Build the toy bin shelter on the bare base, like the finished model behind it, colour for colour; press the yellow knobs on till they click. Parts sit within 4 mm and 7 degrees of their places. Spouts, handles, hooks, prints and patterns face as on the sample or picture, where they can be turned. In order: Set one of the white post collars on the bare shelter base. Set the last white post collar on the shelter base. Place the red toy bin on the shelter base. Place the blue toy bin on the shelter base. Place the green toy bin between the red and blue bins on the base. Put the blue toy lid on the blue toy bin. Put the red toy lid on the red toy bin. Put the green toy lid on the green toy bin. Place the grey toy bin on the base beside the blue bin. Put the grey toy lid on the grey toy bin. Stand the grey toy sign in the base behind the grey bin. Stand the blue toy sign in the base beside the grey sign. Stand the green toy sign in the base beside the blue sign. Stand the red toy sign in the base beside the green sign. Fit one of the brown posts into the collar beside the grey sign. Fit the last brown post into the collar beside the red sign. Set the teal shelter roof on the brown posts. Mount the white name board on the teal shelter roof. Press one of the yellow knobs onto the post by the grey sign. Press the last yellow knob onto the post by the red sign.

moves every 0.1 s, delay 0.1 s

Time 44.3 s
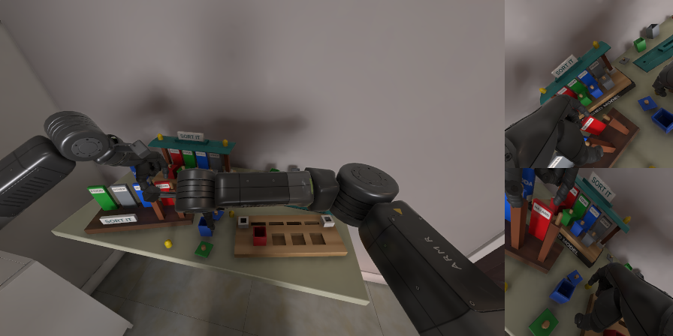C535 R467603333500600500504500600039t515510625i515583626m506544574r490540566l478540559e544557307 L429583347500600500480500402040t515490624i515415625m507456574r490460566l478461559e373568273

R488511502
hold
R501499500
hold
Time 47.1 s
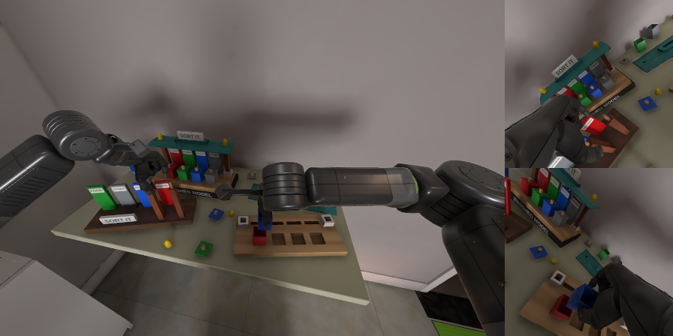C535 R513597326500600500501500600021t515520624i515569626m506544564r490541557l478541552e595554296 L429582346500600500480500402040t515490624i515415625m507456574r490460566l478461559e373567273

R551521491e549514466
R541523493e539513470
R528520496
R514513497
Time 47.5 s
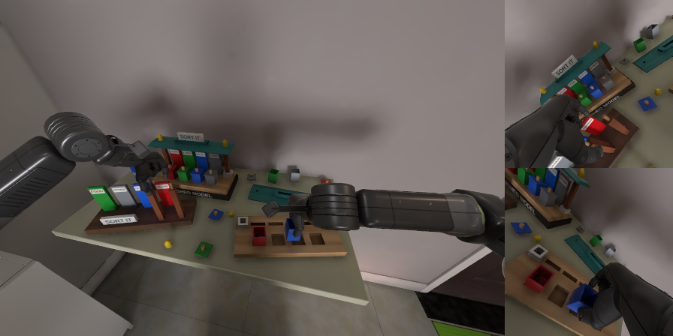C535 R531606323500600500500500600021t515520624i515569626m506545563r490542556l478542551e611560285 L428583347500600500480500402040t515490624i515415625m507456574r490460566l478461559e373568273

R505504499
hold
hold
hold
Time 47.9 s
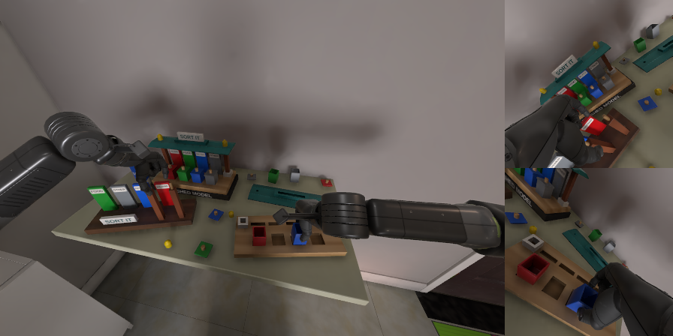C535 R534608323500600500500500600021t515520624i515569626m506545563r490542556l478542551e612560283 L429583347500600500480500402040t515490624i515415625m507456574r490460566l478461559e373568273

R500499499501499500500
R500499500502499499500
R500500500502499499500
R500500500
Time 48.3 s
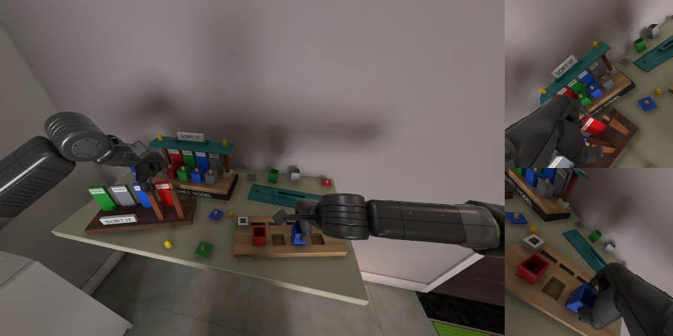C535 R533608323501600502499498600021t515520624i515569626m506545563r490542556l478542551e612560284 L429583347500600500480500402040t515490624i515415625m507456574r490460566l478461559e373568273

R500501499501499500500
R501502499
R501504499
R501504499
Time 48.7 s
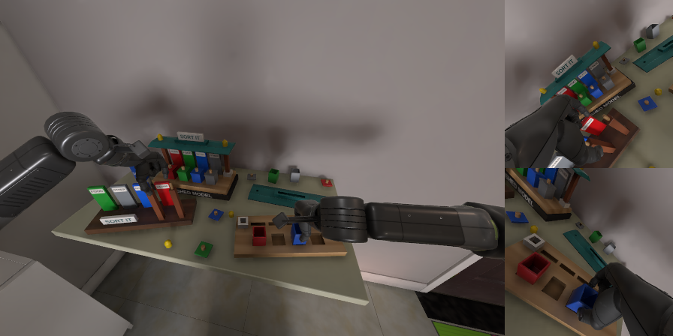C535 R534609324501600503498497600021t515520624i515569626m506545563r490542556l478542551e612561283 L429583347500600500480500402040t515490624i515415625m507456574r490460566l478461559e373568273

R500504499
R500504499
R500505499
R501505499
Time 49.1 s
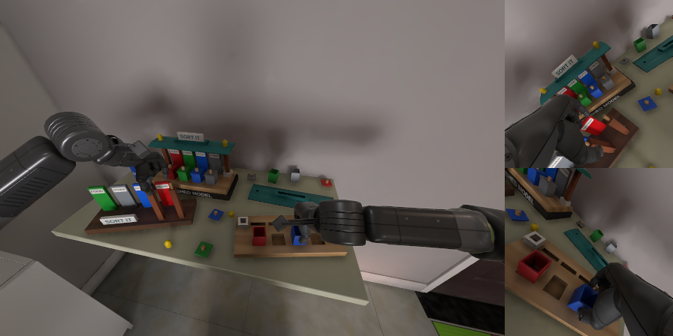C535 R533612324501600503498497600021t515520624i515569626m506545563r490542556l478542551e612563283 L429583347500600500480500402040t515490624i515415625m507456574r490460566l478461559e373568273

R501504499
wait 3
Rt500506499i501494499
R500498499t500501500i500499500
Rt500499500i500501500
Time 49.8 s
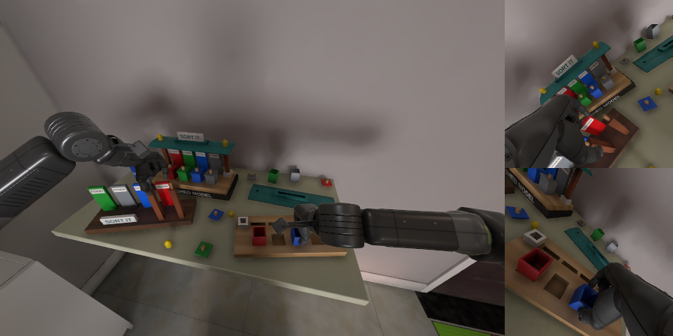C535 R533613324501600503498497600022t515520624i515569626m506545563r490542556l478542551e612563283 L429583347500600500480500402040t515490624i515415625m507456574r490460566l478461559e373568273

Rt500498500i500501500
Rt500498500i500502500
R501497499t500497500i500503500
R501487499t500493500i500510500m500499504r500500503l500499503
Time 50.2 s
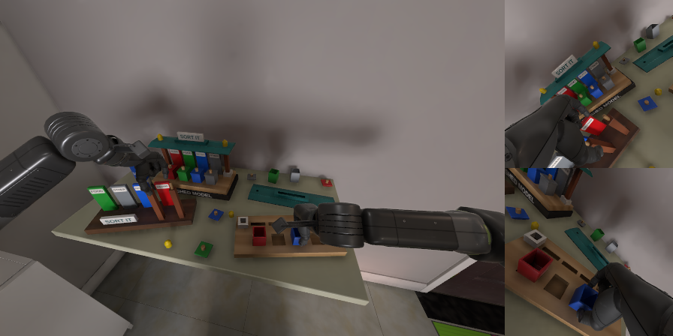C535 R533613324501600503498497600025t515518624i515571626m506545563r490542556l478542551e612563283 L429583347500600500480500402040t515490624i515415625m507456574r490460566l478461559e373568273

R501476500500501500500t500491500i500512500m500500506r500499504
R499470509500502500500t500495500m500500506r500498507l501498506
R497471520500504500500i500504499m500500506r500499505l501499503
R495480536500506500500m500499505r500500504l500500503e485488514
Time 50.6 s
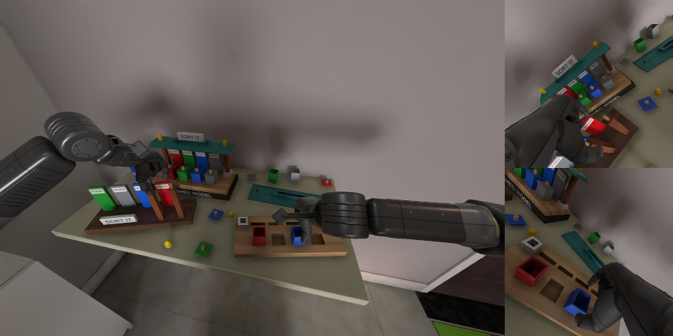C535 R533604326501600503500497600039t515510624i515583626m506545569r490540562l478540556e610558285 L429583347500600500480500402040t515490624i515415625m507456574r490460566l478461559e373568273

R494491547500509501500r500500502l500500502e478492518
R493497553499510501500r500500502
R493499554500510500500m500500501r500500502
R493499555500510500500l501500501
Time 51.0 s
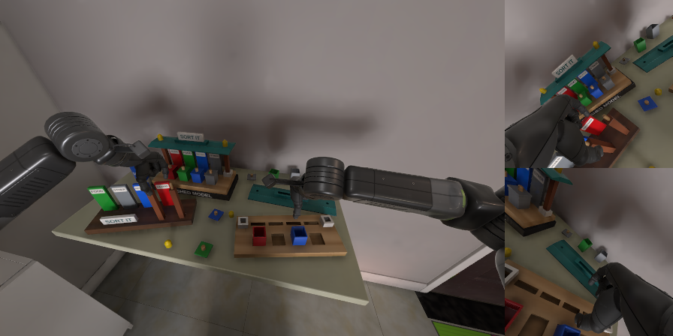C535 R531600345501600501512499599039t515510624i515584625m506544573r490540565l478540558e601556293 L429583347500600500480500402040t515490624i515415625m507456574r490460566l478461559e373568273

R493499554500510500500
R493500554500510501500e465498519
R493501554501510501500l500499501
R493503554501510500500
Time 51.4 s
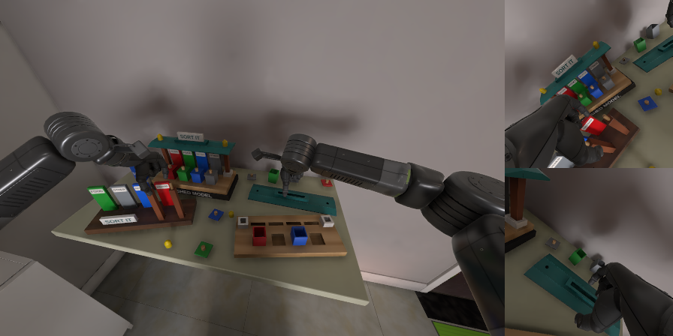C535 R528600367500600500525500597039t515510624i515584625m506544574r490540566l479540559e587556301 L429583346500600500480500402040t515490624i515415625m507456574r490460566l478461559e373568273

R493505554501510500500
R494507551501510500500
R494508548501509500500
R495511540501507500500
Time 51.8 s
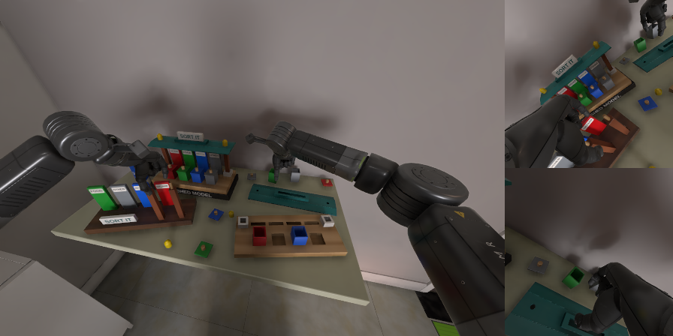C535 R525602388500600499538501592039t515510624i515584625m506544574r490540566l478539560e566557307 L429582346500600500480500402040t515490624i515415625m507456574r490460566l478461559e373567273

R497514530501505500500
R499511517501503500500
R501505507501502500500
hold
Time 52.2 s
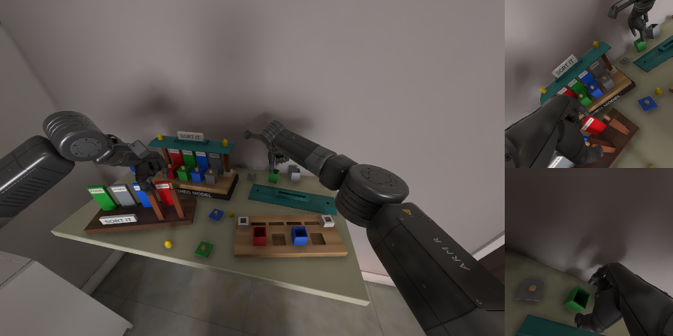C535 R524607399500600499544501590039t515510624i515584625m506544574r490540566l478539560e553559307 L429582346500600500480500402040t515490624i515415625m507456574r490460566l478461559e373567273

hold
hold
R501508498t500503500i500495500
R501516498t500505500i500494500
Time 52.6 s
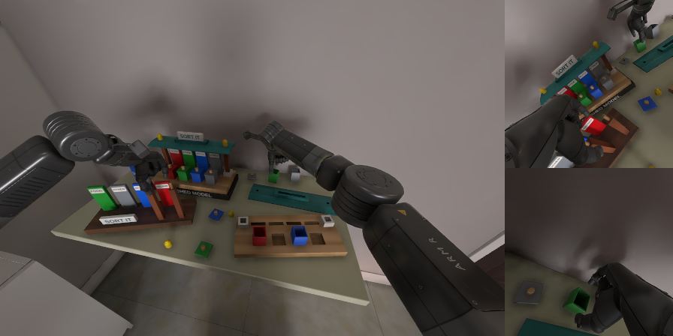C535 R524607399500600500545500589038t515510624i515584625m506544574r490540566l478539560e553560308 L429582346500600500480500402040t515490624i515415625m507456574r490460566l478461559e373567273

R502519498
R502515499t500504500i500495500
R501509499t500503500i500495500
Rt500503500
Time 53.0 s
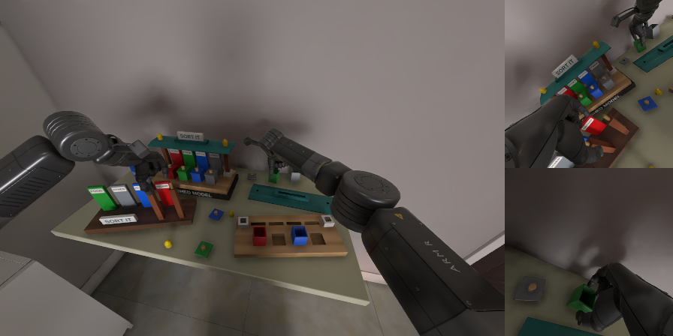C535 R524614399500600500545500589030t515516624i515576625m506544574r490540566l478539560e553563307 L429582346500600500480500402040t515490624i515415625m507456574r490460566l478461559e373567273

Rt500504500i500496500
Rt500504500i500496500
Rt500504500i500496500
R501497498t500504500i500496500
